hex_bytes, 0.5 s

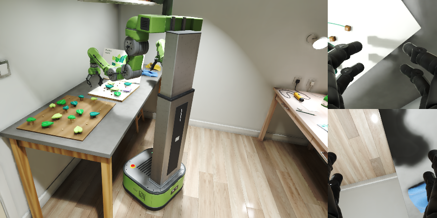R 5 579 1939, 0 100 0, -90 0 43, 126, tips 18 -74 147, 18 74 147, -18 74 147, -18 -74 147. L -503 639 1585, 0 100 1, -87 0 -50, 57, tips 18 37 146, 18 -37 147, -18 -37 147, -18 37 146. Base. Camera 714, 5 45 89, 100 -10 0

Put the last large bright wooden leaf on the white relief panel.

8048017FE800800800000800800800800800800800800800800800800B1BD428047FB803A468AE800800800800800800800800800800800800800800800
